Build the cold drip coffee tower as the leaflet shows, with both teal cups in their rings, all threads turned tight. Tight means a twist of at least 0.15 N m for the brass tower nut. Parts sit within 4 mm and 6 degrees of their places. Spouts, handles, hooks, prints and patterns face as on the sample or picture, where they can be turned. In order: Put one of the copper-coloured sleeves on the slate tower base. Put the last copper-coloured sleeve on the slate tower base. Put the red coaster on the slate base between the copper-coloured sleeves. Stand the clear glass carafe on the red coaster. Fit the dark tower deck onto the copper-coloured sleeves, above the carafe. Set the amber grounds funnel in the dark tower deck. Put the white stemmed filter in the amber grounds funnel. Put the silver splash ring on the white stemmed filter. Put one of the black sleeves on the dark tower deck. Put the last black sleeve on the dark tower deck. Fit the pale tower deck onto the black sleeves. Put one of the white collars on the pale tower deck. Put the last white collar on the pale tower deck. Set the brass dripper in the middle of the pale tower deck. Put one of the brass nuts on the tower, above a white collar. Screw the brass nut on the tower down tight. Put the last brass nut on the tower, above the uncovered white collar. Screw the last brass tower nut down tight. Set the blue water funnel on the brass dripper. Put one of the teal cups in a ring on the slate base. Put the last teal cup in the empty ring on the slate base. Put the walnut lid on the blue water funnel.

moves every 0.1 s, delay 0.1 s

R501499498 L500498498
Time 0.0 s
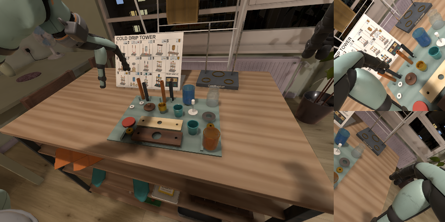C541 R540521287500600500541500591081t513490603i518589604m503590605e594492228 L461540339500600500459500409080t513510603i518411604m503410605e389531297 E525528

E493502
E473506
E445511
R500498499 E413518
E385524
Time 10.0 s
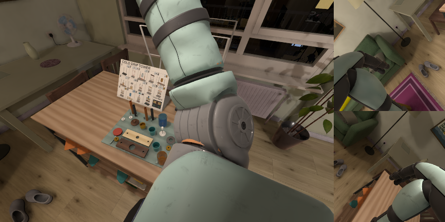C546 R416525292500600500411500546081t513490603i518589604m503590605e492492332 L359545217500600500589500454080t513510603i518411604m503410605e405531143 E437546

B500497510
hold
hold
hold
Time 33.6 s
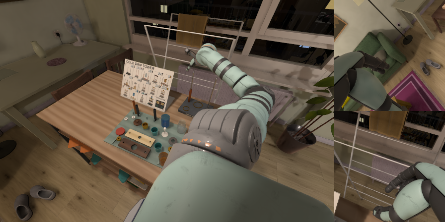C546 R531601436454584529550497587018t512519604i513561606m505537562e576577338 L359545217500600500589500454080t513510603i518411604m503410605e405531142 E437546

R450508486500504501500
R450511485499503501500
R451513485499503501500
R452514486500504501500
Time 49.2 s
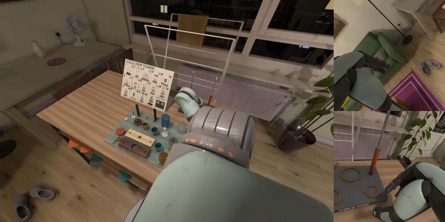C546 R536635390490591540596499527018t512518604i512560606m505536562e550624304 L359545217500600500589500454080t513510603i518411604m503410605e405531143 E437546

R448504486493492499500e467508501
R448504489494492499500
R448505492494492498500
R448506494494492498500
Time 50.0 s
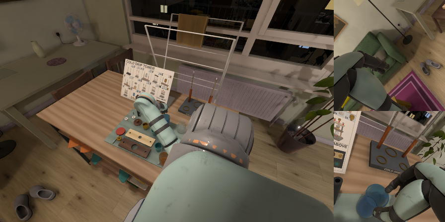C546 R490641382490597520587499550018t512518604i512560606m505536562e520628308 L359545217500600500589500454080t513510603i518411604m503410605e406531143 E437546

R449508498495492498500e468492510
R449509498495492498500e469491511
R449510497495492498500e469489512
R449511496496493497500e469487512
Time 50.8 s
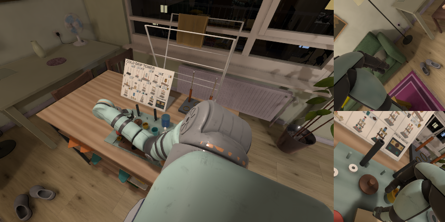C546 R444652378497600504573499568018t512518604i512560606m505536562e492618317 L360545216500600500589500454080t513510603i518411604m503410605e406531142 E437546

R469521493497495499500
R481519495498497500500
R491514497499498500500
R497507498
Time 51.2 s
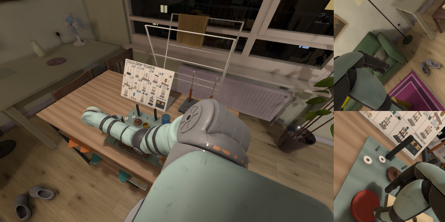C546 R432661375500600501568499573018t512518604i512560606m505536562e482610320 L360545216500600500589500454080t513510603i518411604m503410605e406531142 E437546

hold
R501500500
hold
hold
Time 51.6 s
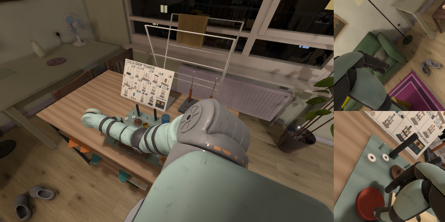C546 R431663375500600500568500573018t512518604i512560606m505536562e480610321 L360545216500600500589500454080t513510603i518411604m503410605e406531142 E437546

hold
hold
R502499501
hold
hold
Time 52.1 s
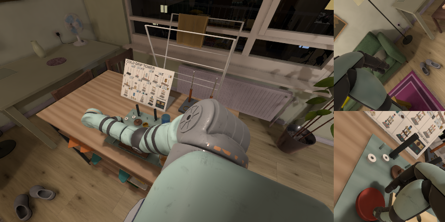C546 R431663375500600500568500573018t512518604i512560606m505536562e480610321 L360545216500600500589500454080t513510603i518411604m503410605e406531142 E437546

hold
Ri500501500
Rt500494501i501508501m499501510
Rt500483501i503517501m498509527
Rt501476499i506523499m498532539
Rt501478498i505518498m500550531
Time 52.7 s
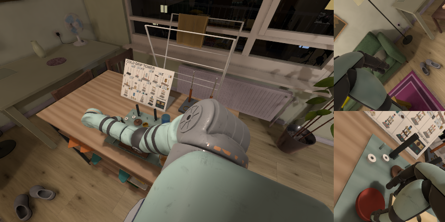C546 R431663375500600500568500573037t512508606i514573607m504540582e480609321 L360545216500600500589500454080t513510603i518411604m503410605e406531142 E437546

Ri505512498m502539515
Rm502524502
Rm501510499
hold
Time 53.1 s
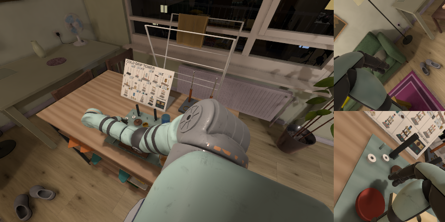C546 R431663375500600500568500573081t513490603i520587605m505586606e480609321 L360545216500600500589500454080t513510603i518411604m503410605e406531142 E437546

hold
R501504500t500504501i500496500m500495500
R501510500i500495500
R501513501t500507501i500497500m500495500
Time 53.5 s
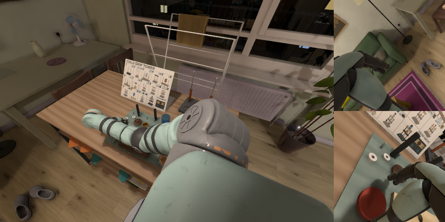C546 R431665375500600500568500573081t513492604i520584606m505586605e480609321 L360545216500600500589500454080t513510603i518411604m503410605e406531142 E437546

R502513501t500506500i500501499m500495500
R502509500i500503498
R501504500i500503498
Rt500503501i500505499m500498500
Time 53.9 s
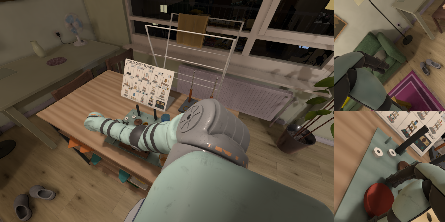C546 R431670376500600500568500573069t513499604i520579607m505581605e479608322 L360545216500600500589500454080t513510603i518411604m503410605e406531142 E437546

Rt500508501i500502499m500496500
Rt499502500i500502498m500497500
Rt499502500m500495500
Rt500502499i500498499m500495500
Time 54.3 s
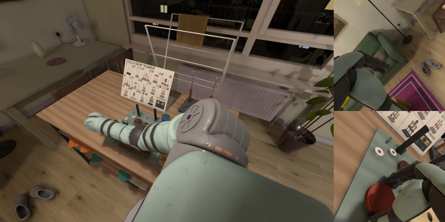C546 R431670376500600500568500573064t513503605i520581606m505577605e479608322 L360545216500600500589500454080t513510603i518411604m503410605e406531142 E437546

Ri500496500m500495500
Rt500503500i500495500m500495500
Rt500505500i501495500m500495500
Rt500505500i501495500m500495500
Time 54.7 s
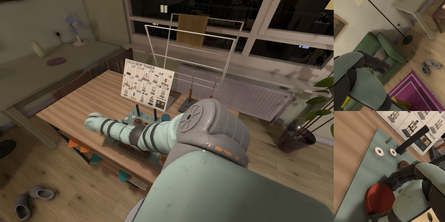C546 R431670376500600500568500573056t513506604i520577605m505571605e479608322 L360545216500600500589500454080t513510603i518411604m503410605e406531142 E437546

Rt500504500i500495500m500495500
Rt500499500i500495500m501500500
Ri500495500
Ri500495500
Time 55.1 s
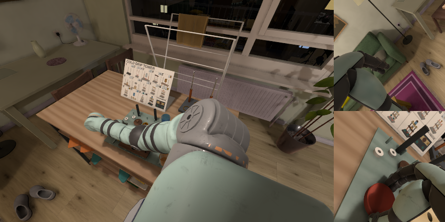C546 R431670376500600500568500573051t513507604i520570605m505569605e479608322 L360545216500600500589500454080t513510603i518411604m503410605e406531142 E437546

Ri500495500
Rt500503500i500499500m500498500
Rt500508500i499498500m499496500
Rt500510500i499497500m499496499
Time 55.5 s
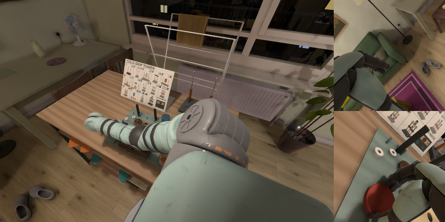C546 R431670376500600500568500573050t513507604i520568605m506569605e479608322 L360545216500600500589500454080t513510603i518411604m503410605e406531142 E437546

hold
Ri500495499m500496499
hold
hold
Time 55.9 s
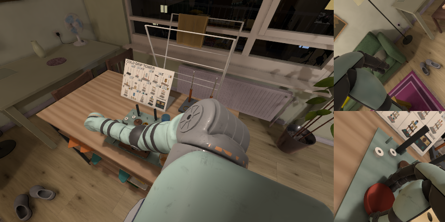C546 R431670376500600500568500573048t513508605i520568605m505568605e479608322 L360545216500600500589500454080t513510603i518411604m503410605e406531142 E437546

R502490500
R503480501e506504501
R508467503e511507500
R515456506
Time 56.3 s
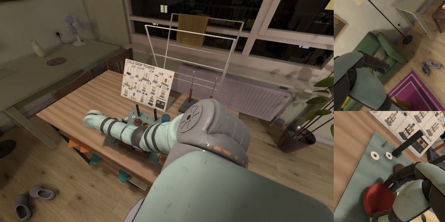C546 R432665376500600500568500573048t513508605i520568605m505568605e480609322 L360545216500600500589500454080t513510603i518411604m503410605e406531142 E437546

R525455510
R533461513
R539468516
R544474519
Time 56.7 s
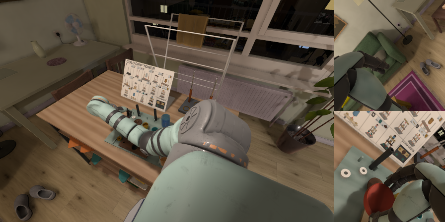C546 R443647381499600500568501574048t513508605i520568605m505568605e487614321 L360545216500600500589500454080t513510603i518411604m503410605e406531142 E437546

R546480521e525507509
R548484521e528506512
R549488521e529505511
R549492521e530504511
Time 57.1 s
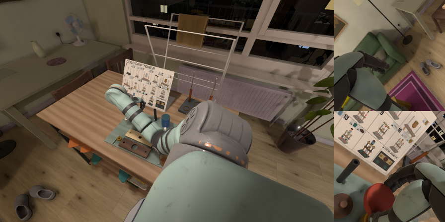C546 R463639389499600500568500574048t513508605i520568605m505568605e498618323 L360545216500600500589500454080t513510603i518411604m503410605e406531142 E437546

R549495521e533502512
R549497521e535500512
R549498521e536497512
R549500521500500499500e538495512
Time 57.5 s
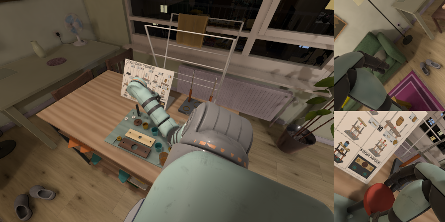C546 R485637399500600500568500573048t513508605i520568605m505568605e513619328 L359545217500600500589500454080t513510603i518411604m503410605e406531142 E437546

R549503521
R548504521
R548505521
R548506520e539487508
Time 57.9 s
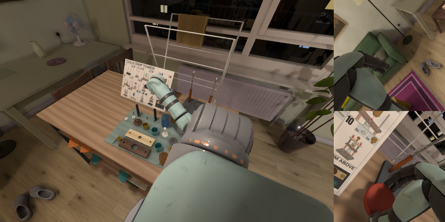C546 R503639407500600500568500574048t513508605i520568605m505568605e530617332 L359545217500600500589500454080t513510603i518411604m503410605e405531142 E437546

R548508520
R548510520
R547511520
R547513519
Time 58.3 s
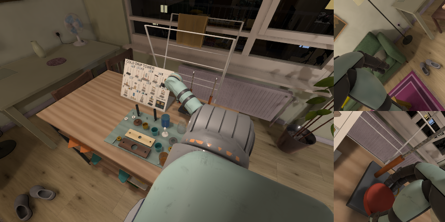C546 R526644417500600500568500574048t513508605i520568605m505568605e545610335 L359545217500600500589500454080t513510603i518411604m503410605e405531142 E437546

R546515519
R545517518
R543521517
R539524516
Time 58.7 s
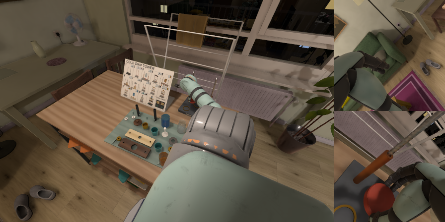C546 R546652426500600500568500573048t513508605i520568605m505568605e554604337 L359545217500600500589500454080t513510603i518411604m503410605e405531142 E437546

R528524512
R517521507
R508514503
R503507500
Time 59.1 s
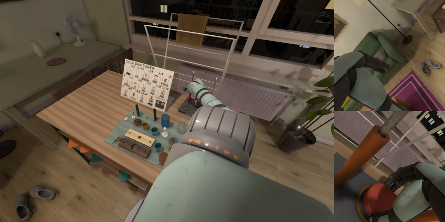C546 R558662431500600500568500573048t513508605i520568605m505568605e553600341 L359545217500600500589500454080t513510603i518411604m503410605e405531142 E437546

hold
R500499498
hold
hold
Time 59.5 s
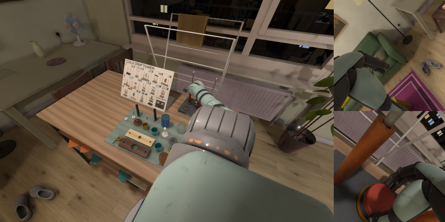C546 R558663431500600500568500573048t513508605i520568605m505568605e552600342 L359545217500600500589500454080t513510603i518411604m503410605e405531142 E437546

hold
hold
R499498499
hold
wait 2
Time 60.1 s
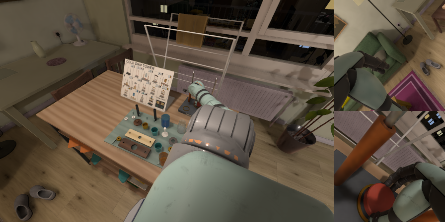C546 R558663431500600500568500573048t513508605i520568605m505568605e552600342 L359545217500600500589500454080t513510603i518411604m503410605e405531142 E437546

R500499498
R500501498
R500502499
R500502499
R501502499
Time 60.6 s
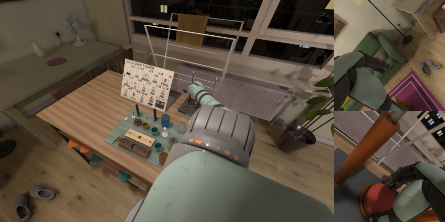C546 R557665431500600500568500573048t513508605i520568605m505568605e551600342 L359545217500600500589500454080t513510603i518411604m503410605e405531142 E437546

R501502499
R500501499
hold
hold
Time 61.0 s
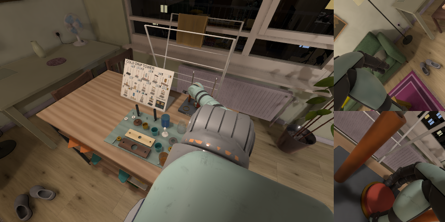C546 R558666431500600500568500573048t513508605i520568605m505568605e551601342 L359545217500600500589500454080t513510603i518411604m503410605e405531142 E437546

Rt500507499i499497500m501497499
R501497499t500502500i500499500m500499500
Rt500499500i500501500m500501500
R500497499t500499500i500501500m500501500
R500497499t500498500i500502500m500502500
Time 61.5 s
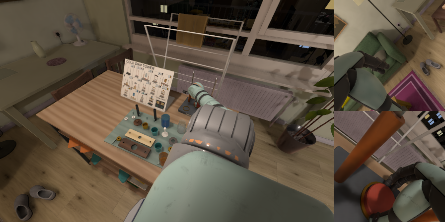C546 R558666431500600500568500573050t513507605i520569605m505569605e551601342 L359545217500600500589500454080t513510603i518411604m503410605e405531142 E437546

R500495498t500498500i500503500m500503500
R500488497t500495500i500507500m500507500
R498480494500499500500t500499500i500502500m500502500
R490473483500497501500t500501500e523503484
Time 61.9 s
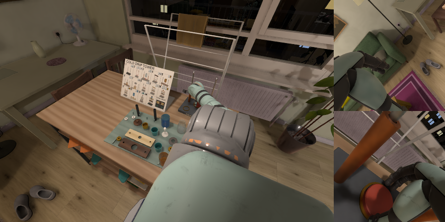C546 R558664430500600500568500573056t512504605i520573605m505573605e552601341 L359545217500600500589500454080t513510603i518411604m503410605e405531142 E437546

R482470470500496501500m500499500e527507475
R477472461500495500500e524511471
R474475457499494500500
R472479455499494500500
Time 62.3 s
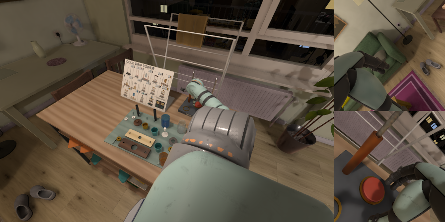C546 R550653419500600500564500577056t513505605i520573605m505573605e562604331 L359545217500600500589500454080t513510603i518411604m503410605e405531142 E437546

R471481455499494500500
R471485455499494501500e505512474
R471488454499493501500e503511475
R471491454499493500500e500512475
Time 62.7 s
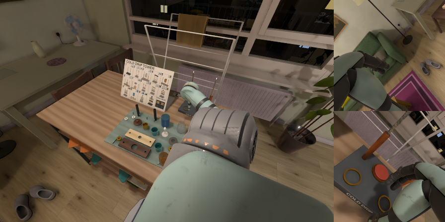C546 R539645403500600500557499582056t513505605i520573605m505573605e566610319 L359545217500600500589500454080t513510603i518411604m503410605e405531143 E437546

R472494456499494500500e497513477
R477501463499495501500
R483507472499496501500
R490508484
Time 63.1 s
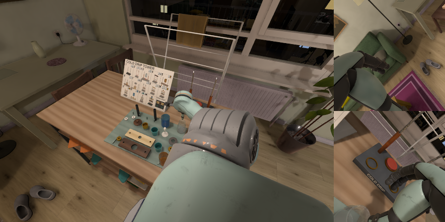C546 R526643382500600501548500588056t513505605i520573605m505573605e566615309 L359545217500600500589500454080t513510603i518411604m503410605e405531143 E437546

R496506494
hold
R500500500
hold
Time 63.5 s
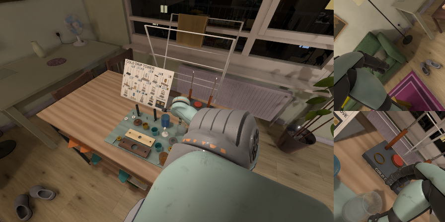C546 R523645378499600500547500588056t513505605i520573605m505573605e566616306 L359545217500600500589500454080t513510603i518411604m503410605e405531143 E437546

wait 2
R501499500
R501503500
R500509500500500499500
R500514500
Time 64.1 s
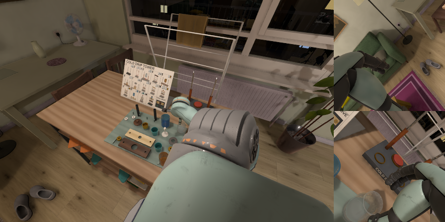C546 R523646378499600500547501588056t513505605i520573605m505573605e566616306 L359545217500600500589500454080t513510603i518411604m503410605e405531143 E437546

R500516501
R501513500e505496501
R501508499e505497501
R501503500e502499500
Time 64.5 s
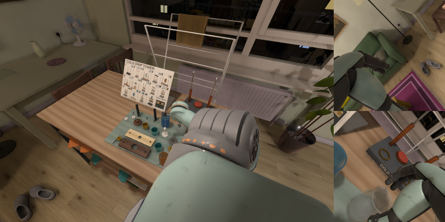C546 R523653378500600500547500588056t513505605i520573605m505573605e566615306 L359545217500600500589500454080t513510603i518411604m503410605e405531143 E437546

R500501500
hold
hold
Rt500504500i500494500m500495500
hold
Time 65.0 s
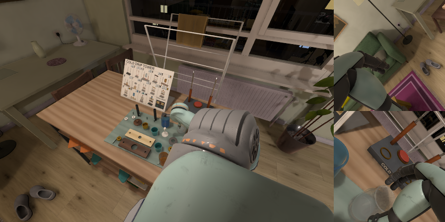C546 R523654378500600500547500588056t513505605i520573605m505573605e567615306 L359545217500600500589500454080t513510603i518411604m503410605e405531143 E437546

Rt500504500i500494500m500495500
Rt500504500i500495500m500495500
Rt500504500i500495500m500495500
Rt500504500i500495500m500495500
